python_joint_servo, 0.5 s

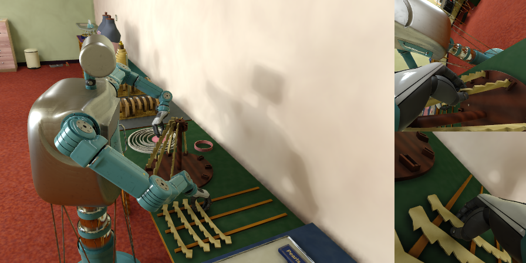R joints 57 11 -96 74 -163 51 -108, 483 12 16, 0 0 -100, 94 34 0, 24, tips 15 27 124, 21 66 125, 4 67 125. L joints 64 91 -88 98 133 -72 -145, 298 419 188, 27 -24 -93, 59 80 -3, 3, tips 15 -36 124, 22 -55 125, 4 -54 125. Torso joints 340. Base. Camera 341 -1077 950, 9 89 -44, 100 -8 4
right.servo_j([0.998, 0.195, -1.679, 1.296, -2.837, 0.884, -1.892])
right.gripper.move(0.024)
right.move_thumb(0.015, 0.027, 0.124)
right.move_index(0.021, 0.066, 0.125)
right.move_middle(0.004, 0.067, 0.125)
left.servo_j([1.120, 1.595, -1.528, 1.705, 2.314, -1.265, -2.534])
left.gripper.move(0.003)
left.move_thumb(0.015, -0.036, 0.124)
left.move_index(0.022, -0.055, 0.125)
left.move_middle(0.004, -0.054, 0.125)
torso.move(0.340)
base.move(0.000, 0.000, 0.000)

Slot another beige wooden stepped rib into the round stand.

right.gripper.move(0.006)
right.move_thumb(0.016, 0.041, 0.122)
right.move_index(0.021, 0.057, 0.124)
right.move_middle(0.004, 0.063, 0.124)
left.servo_j([1.110, 1.585, -1.534, 1.694, 2.315, -1.252, -2.547])
left.gripper.move(0.000)
left.move_thumb(0.016, -0.039, 0.123)
left.move_index(0.021, -0.053, 0.125)
left.move_middle(0.004, -0.053, 0.125)
